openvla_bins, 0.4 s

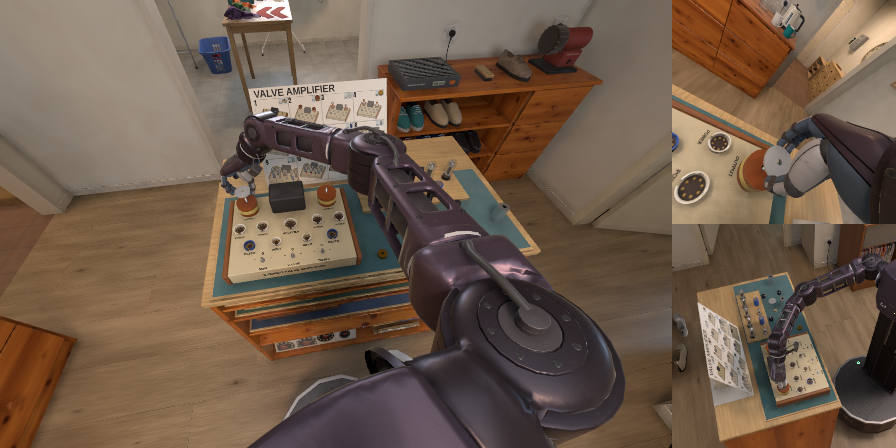R -248 -88 666, 0 61 79, -99 -8 6, 38, tips 12 14 105, 20 64 105, 5 65 105, -8 35 48, -18 35 43. Base. Head -35 53. Camera 613, 0 -61 -80

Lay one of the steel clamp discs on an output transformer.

127 131 132 128 128 128 73 129 128 128 128 128 128 128 128 128 128 128 128 128 128 128 128 128 128 128 128
